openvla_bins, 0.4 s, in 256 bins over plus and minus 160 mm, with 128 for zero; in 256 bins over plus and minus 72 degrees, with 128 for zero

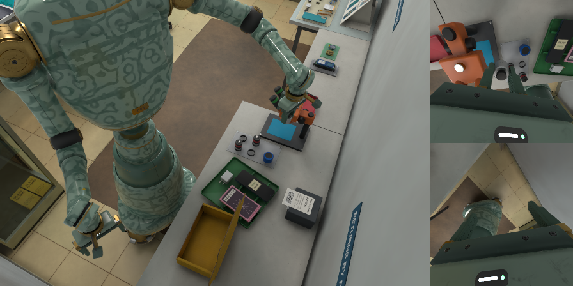R -348 306 956, -1 58 81, -79 50 -37, 110. L 280 -97 1172, -1 58 82, -75 54 -39, 30. Base. Camera 1093, 1 -58 -81

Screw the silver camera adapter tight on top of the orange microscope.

128 128 128 128 128 128 255 158 71 125 128 112 106 1 128 128 128
